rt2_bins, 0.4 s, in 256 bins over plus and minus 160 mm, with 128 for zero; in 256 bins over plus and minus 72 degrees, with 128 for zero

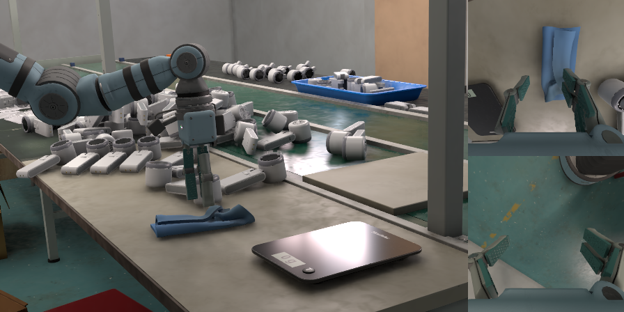R 429 -354 808, 0 0 -100, 0 100 0, 120. L 487 379 820, 5 -5 -100, -55 83 -7, 60. Camera 908 -738 1163, -30 93 -23, 95 29 -6

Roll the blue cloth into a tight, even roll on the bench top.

0 128 128 128 128 128 128 0 116 149 104 133 133 129 157
